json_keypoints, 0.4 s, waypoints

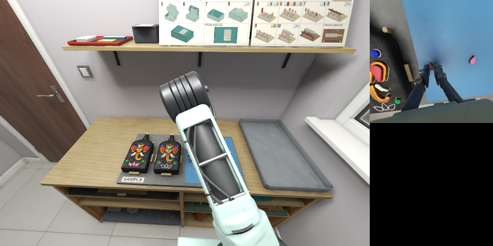R 503 120 42, 0 0 -100, 10 -99 0, 14. Base. Camera 5 140 733, 77 4 -64, 5 -100 0
{"arm": {"points": [503.6, 119.6, 161.8, 501.4, 136.7, 41.8, 504.9, 102.8, 41.7]}, "base": [0.0, 0.0, 0.000]}

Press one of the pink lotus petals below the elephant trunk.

{"arm": {"points": [503.6, 119.8, 169.3, 501.8, 134.4, 49.3, 504.7, 105.6, 49.3]}}
